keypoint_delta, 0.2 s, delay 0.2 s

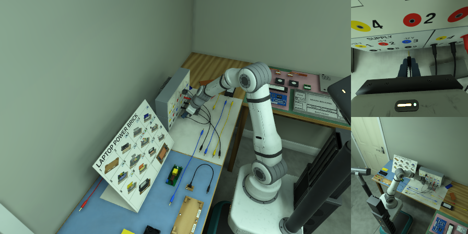R 41 927 1008, -46 87 19, 39 1 92, 9. Base. Camera 965, -1 68 73, 100 1 0

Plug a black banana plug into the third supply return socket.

R493501502504499510497499492 B500500500
